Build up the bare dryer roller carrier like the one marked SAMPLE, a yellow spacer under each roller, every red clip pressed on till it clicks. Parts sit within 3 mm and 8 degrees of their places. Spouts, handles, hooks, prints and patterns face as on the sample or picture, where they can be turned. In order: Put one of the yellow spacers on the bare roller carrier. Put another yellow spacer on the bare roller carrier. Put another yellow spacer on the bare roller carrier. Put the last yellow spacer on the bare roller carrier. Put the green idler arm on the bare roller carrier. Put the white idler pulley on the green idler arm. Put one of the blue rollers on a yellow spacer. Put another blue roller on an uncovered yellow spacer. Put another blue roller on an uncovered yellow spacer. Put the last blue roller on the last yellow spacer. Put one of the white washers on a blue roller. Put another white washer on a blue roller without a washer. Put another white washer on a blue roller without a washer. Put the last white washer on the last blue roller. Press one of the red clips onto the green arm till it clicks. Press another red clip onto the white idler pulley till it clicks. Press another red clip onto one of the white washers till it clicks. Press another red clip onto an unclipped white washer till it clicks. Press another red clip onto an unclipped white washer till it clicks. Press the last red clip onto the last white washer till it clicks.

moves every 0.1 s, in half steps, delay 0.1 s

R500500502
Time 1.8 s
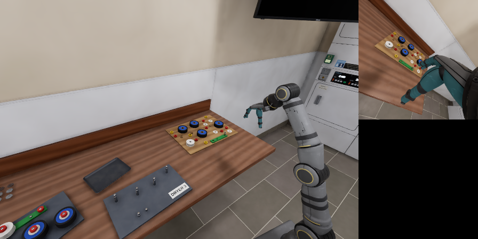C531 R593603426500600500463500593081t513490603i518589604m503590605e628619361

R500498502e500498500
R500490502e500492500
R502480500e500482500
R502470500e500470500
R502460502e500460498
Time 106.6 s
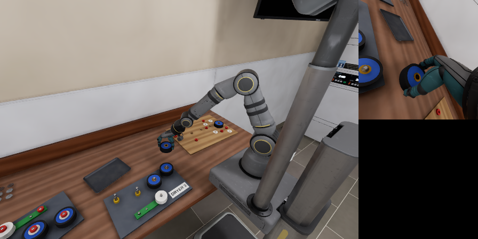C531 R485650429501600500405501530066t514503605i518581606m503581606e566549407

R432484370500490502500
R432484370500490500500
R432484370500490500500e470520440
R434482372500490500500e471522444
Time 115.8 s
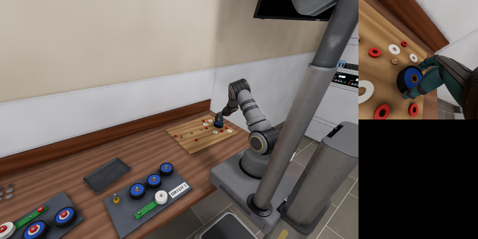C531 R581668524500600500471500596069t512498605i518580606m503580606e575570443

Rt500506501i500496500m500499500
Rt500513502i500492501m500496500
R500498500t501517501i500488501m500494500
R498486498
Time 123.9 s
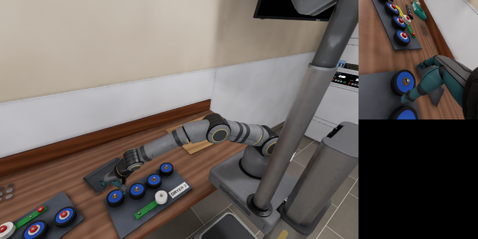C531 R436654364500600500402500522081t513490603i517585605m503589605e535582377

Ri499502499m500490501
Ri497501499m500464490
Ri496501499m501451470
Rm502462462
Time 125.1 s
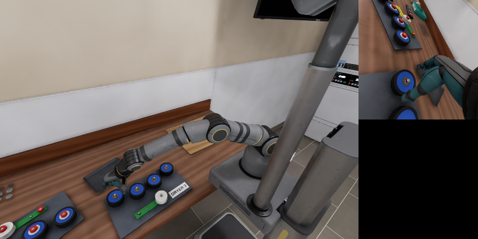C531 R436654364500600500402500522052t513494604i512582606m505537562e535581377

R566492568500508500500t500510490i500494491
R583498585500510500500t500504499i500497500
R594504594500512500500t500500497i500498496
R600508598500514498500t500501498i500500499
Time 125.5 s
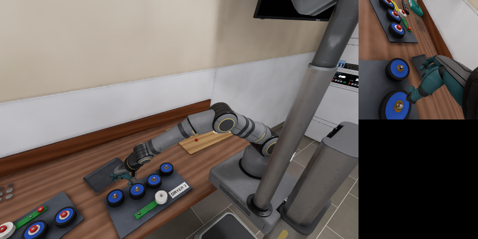C531 R445653374499600500403499526033t513508594i513571596m505537562e541570379

R602508598500516498500t500505497i501496498m500500498
R600508600500518498500t500500498i500499497m500499500
R600508600500518498500t500501499i500499499
R600508600500518498500t500498499i500502498m500500501
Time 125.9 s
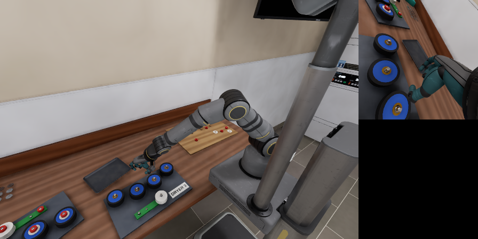C531 R461654390499600500406499534029t513511592i513568593m505537561e550559380

R600508600500520498500t500500499i500501499
R600508598500520498500
R598508598500520500500
R598508598500520500500
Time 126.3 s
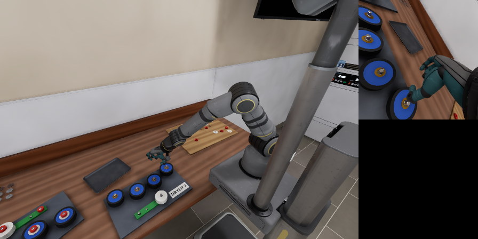C531 R478656407500600500410500544030t513510591i513569591m505537562e556554382

R598508600500522500500
R600508600500522498500
R600508600500522498500
R600508598500522498500
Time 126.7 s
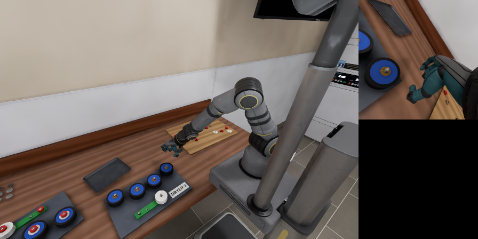C531 R494657424500600500416500555030t513510591i513569591m505537562e560551384

R598508598500522500500
R598508598500522500500e506496532
R598508600500522500500
R600508598500522500500
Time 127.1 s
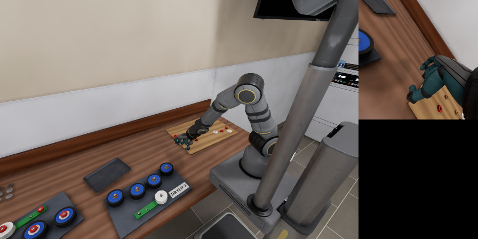C531 R510659441500600500424500565030t513510591i513569591m505537562e562549390

R600508598500522500500
R598508600500522500500
R598508600500520498500
R598508600500520498500e494514559
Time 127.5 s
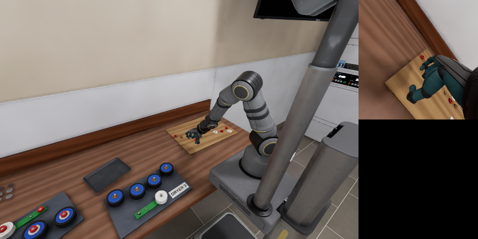C531 R527660457499600500433500574030t513510591i513569591m505537562e563549398

R598508598500518500500
R598508598502518500500
R598508598502518500500
R600508600500516498500
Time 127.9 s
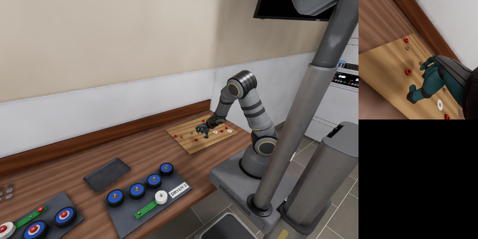C531 R543662474500600500441500581030t513510591i513569591m505537562e562552408

R600508598500516500500e498536572
R598514596500514500500
R592520593502512500500
R577532577500508500500
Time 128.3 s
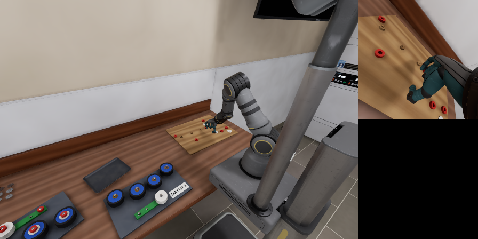C531 R560663491500600500449500586030t513510591i513569591m505537562e562557420

R560544560500506500500
R536550536
R519546519
R506532508502502500500
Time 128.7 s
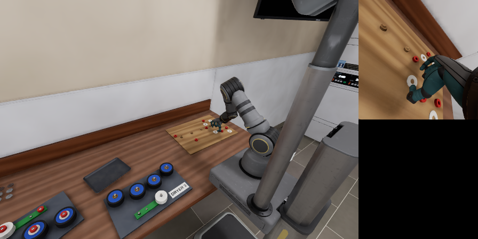C531 R571670502500600499453501588030t513510591i513569591m505537562e562566432

R502518502
hold
hold
hold
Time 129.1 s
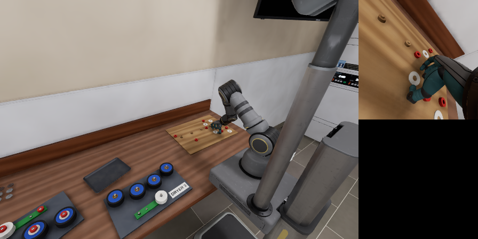C531 R572674503500600500453500589030t513510591i513569591m505537562e561569435

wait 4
R500500498
hold
hold
hold
R500504500t500502499i500498500
R502508500t500505499i500495500
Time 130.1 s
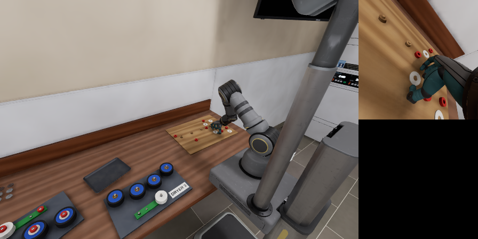C531 R571674502500600500453500588030t513510591i513569591m505537562e561569435

Rt500505500
Rt500504500i500495500
Rt501503500i501495500
Ri501495500
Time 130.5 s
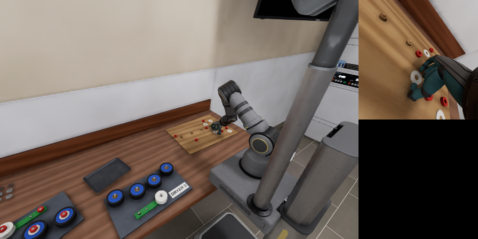C531 R572675502500600500453500588023t513515590i513564591m505537562e561570435

Ri501495500
R500498502t500501500i500495500
Rt500502500i500495500
Rt500503500i500498500
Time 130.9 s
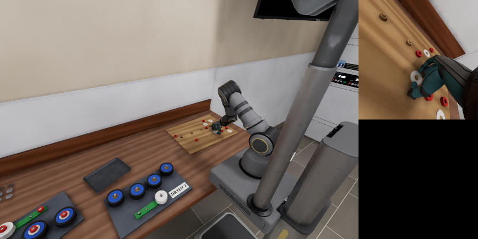C531 R572675502500600500453500588018t514517590i514558591m505537562e561570435

Rt500502499
R500498500t500504499i501496498m500500498
R500492500t500505498i501493497m500500497e496498494
R500484498
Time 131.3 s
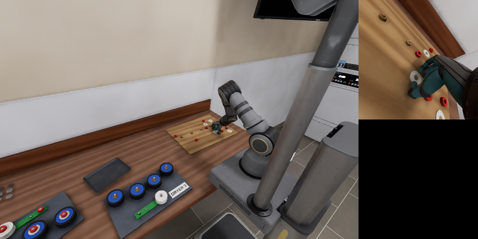C531 R572675503500600500453500588017t514518591i514558592m505537562e561570435

R498478496t500507498i501492497m500500497
R496474494
R489472489500498500500m500500497
R479468479500496500500
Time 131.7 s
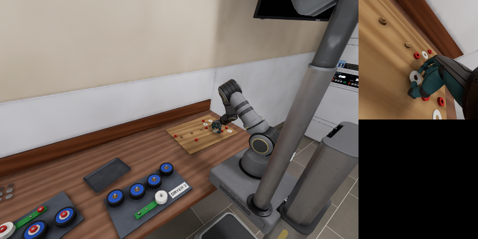C531 R571672502500600500453500588017t514518591i514558592m505537558e561568433

R461464458500494498500
R444464437500492500500m500500498
R427468416498488500500e497448426
R418476405498484500500
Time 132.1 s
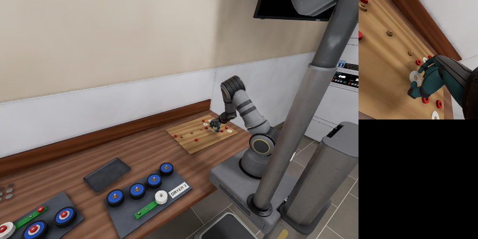C531 R566666496500600501451500587017t514518591i514558592m505537556e561561426

R412480399498480500500m500500498
R410482397500478500500
R410482397500478500500
R410484397498476500500m500501499e520468433
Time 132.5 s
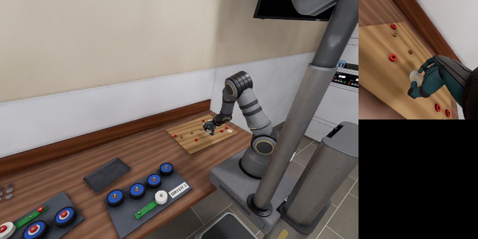C531 R552662480500600500442500582017t514518591i514558592m505537554e562553413

R410484397498476500500
R410484399498474500500
R410482399500474500500
R410482399500474500500
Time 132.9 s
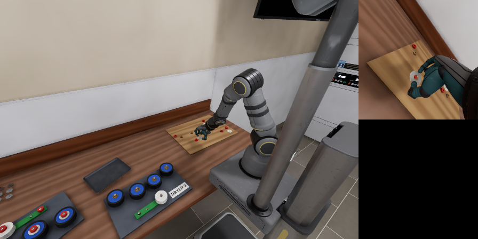C531 R536659462500600500431500573017t514518591i514558592m505538553e566548402

R410482397498474500500
R410482397498474500500
R410482397498476500500
R410482399500476502500
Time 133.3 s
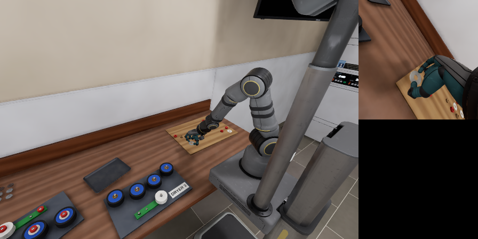C531 R521657445501600500421500562017t514518591i514558592m505538553e570545395

R410482399500478502500
R410484399500478502500
R410484399498480500500
R412488401498482500500
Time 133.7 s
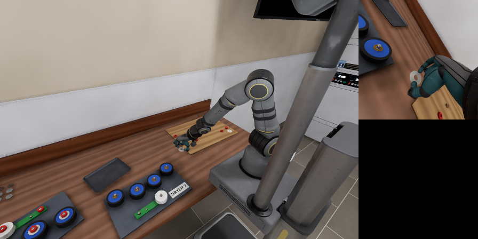C531 R506654427500600501414500551017t514518591i514558592m505538553e570545388

R422498411498486500500
R433512424500488502500
R453526447
R470532468
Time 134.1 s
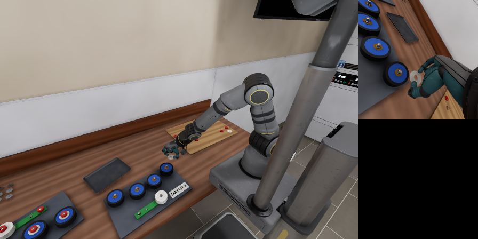C531 R492653411500600500409500542017t514518591i514558592m505538553e566548383

R487532487500498500500
R496526496
R500518502
hold
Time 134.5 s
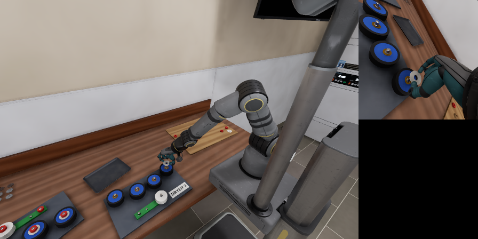C531 R488658407500600500409500541017t514518591i514558592m505538553e560552379

hold
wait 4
R502498504
hold
hold
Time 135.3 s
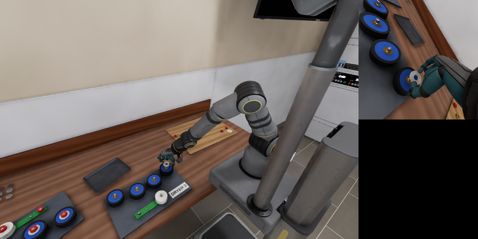C531 R488660407500600500409500541017t514518591i514558592m505538553e559552378

hold
R500502502
R500506500
R500514500
R500522502
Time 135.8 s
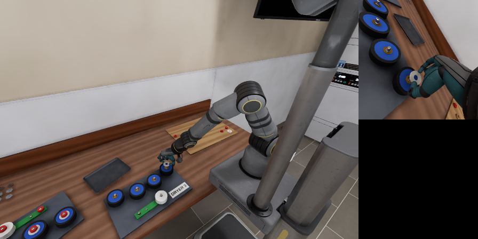C531 R488660407500600500409500541017t514518591i514558592m505538553e559553378

R500528502e477520485
R500530504e477522483
R500520502e485516487
Re492508493
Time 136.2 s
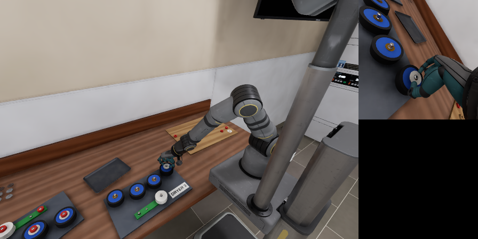C531 R488664407500600500409500541017t514518591i514558592m505538553e556555376

hold
hold
hold
hold
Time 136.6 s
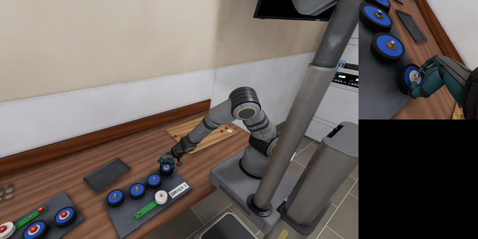C531 R488666407500600500409500541017t514518591i514558592m505538553e555556375

Rt500503499i501496499
Rt501500500i500499500
Rt500499500i500501500
Rt500498500i500502500
Rt499497500i499503500
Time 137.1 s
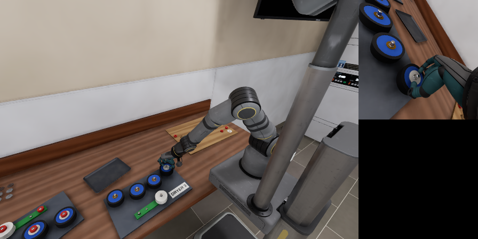C531 R488666407500600500409500541018t514518591i514558592m505538553e555556375

Rt499494500i499508500m500499504
Rt498493500i499509500m500500505
Ri499508499m500500505
Rt500497499m500500505
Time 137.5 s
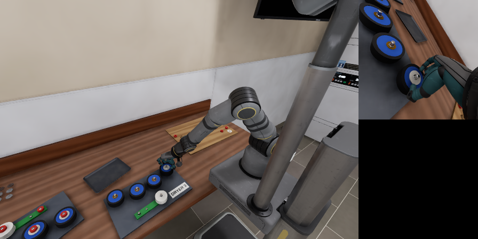C531 R488666407500600500409500541028t512511591i513566592m505537556e555556375

Rm500500504
Rm500499504
R502498502
R502496502
hold
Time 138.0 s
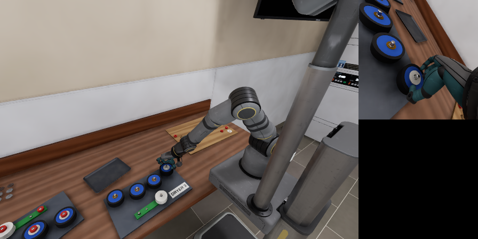C531 R488666407500600500409500541031t513510591i513570591m505536562e555556375

R502488506
R507476512498502500500
R520466533498506500500
R538464564500514500500
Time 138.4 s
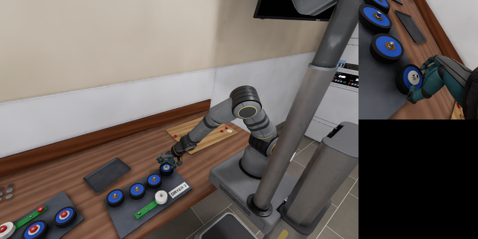C531 R488664407500600500409500541031t513510591i513570591m505536562e556555376

R556474593500522500500
R565486612500530500500
R570498622500536500500
R572504624500540500500
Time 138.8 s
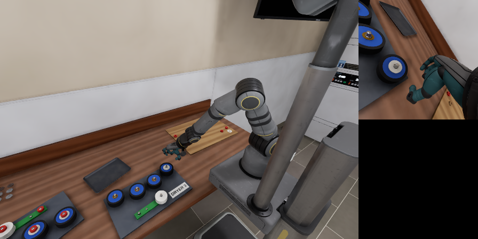C531 R496659420500600500414500550031t513510591i513570591m505536562e560551383

R572506622500542500500
R569504618500544500500
R567504616500546500500
R565504610500546500500
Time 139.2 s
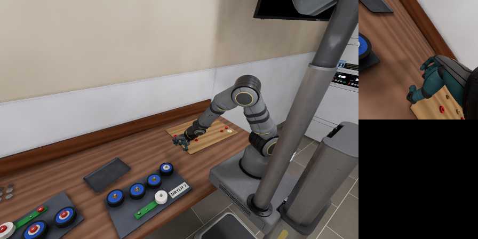C531 R507660441500600500428500569031t513510591i513570591m505536562e560551389

R563504608502546500500
R560504605502544498500
R562506604500544498500
R560504605500544500500
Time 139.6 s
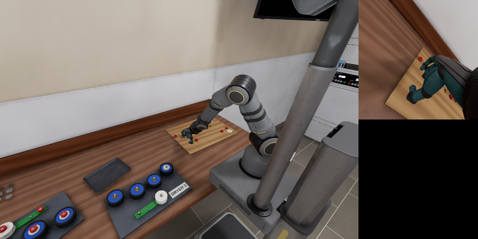C531 R518661459500600500449500586031t513510591i513570591m505536562e557552395

R562506604500546500500
R560504605502546500500
R560506605502546500500
R563504606500544500500
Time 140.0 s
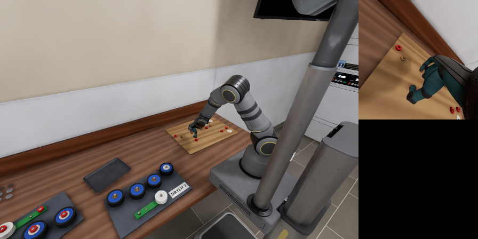C531 R528662476500600500473500596031t513510591i513570591m505536562e555555404

R565504610500544500500
R567504614500544500500
R569506618502544500500e509538578
R572506622502542500500e515542581
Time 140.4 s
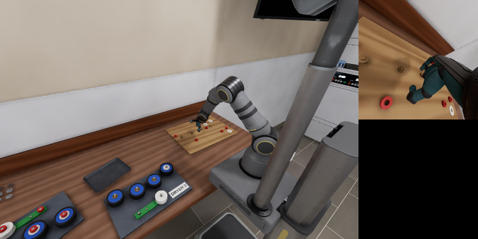C531 R538663495500600499499501600031t513510591i513570591m505536562e554560415

R572508622502540500500
R571514620500534500500
R563526606500528500500
R551540585500520500500
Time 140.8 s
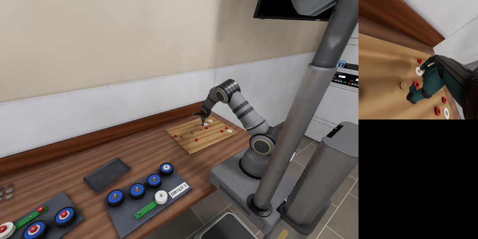C531 R550664515500600500523500597031t513510591i513570591m505536562e557568429

R536548558502512500500
R518548531502506500500
R509538513
R502522504
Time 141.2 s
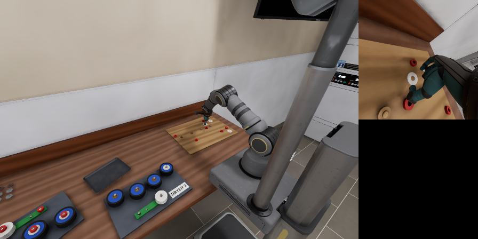C531 R557671527500600500532500595031t513510591i513570591m505536562e559577439

hold
hold
hold
hold
hold
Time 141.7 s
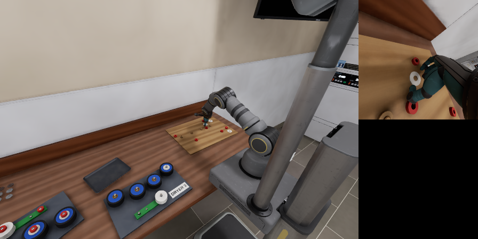C531 R557674528500600500532500595031t513510591i513570591m505536562e558580440

R500500498
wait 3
R502502500t500502500i500497500
R504506498t500505500i500495501
R504508498
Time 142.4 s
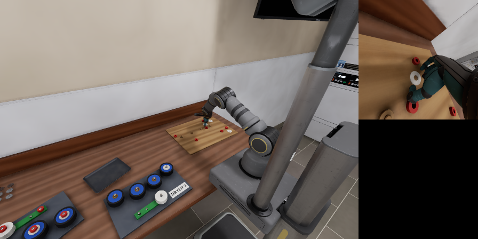C531 R557675527500600500532500595029t513510591i513568591m505536562e558580440

R502504500t501505500i501495500
Ri501495500
Ri501495500
Rt500502500i500495500
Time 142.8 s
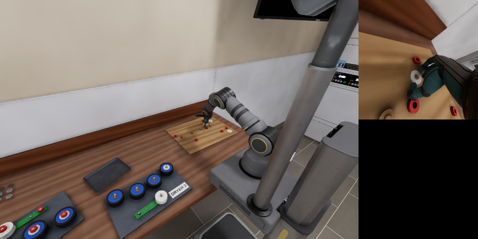C531 R557675527500600500532500595021t514516591i514562592m505536562e558580440

R500498500i500495500
Rt500502500i500495500
Rt501504500i501495500
Rt500501499i500498499
